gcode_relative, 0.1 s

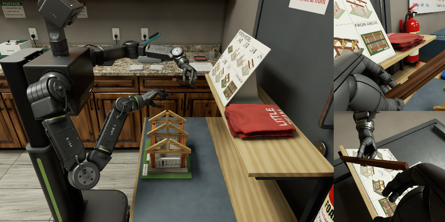R 470 -6 338, 79 23 -57, 35 58 73, 30, tips 13 18 104, 20 61 106, 5 61 105, -9 34 56, -18 33 50. L 592 181 355, -17 -66 -73, -83 50 -26, 17, tips 14 -27 105, 18 -57 107, 3 -55 105, -8 -34 56, -18 -33 50. Base. Camera 481 -918 812, 0 87 -50, 100 0 0

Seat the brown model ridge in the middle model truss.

T1 G91 G1 X5.5 Y9.0 Z1.4 A-1.3 B-3.7 C-1.2 S30.3
T2 G91 G1 X-2.5 Y-12.1 Z-6.7 A-1.3 B0.9 C1.9 S1.8
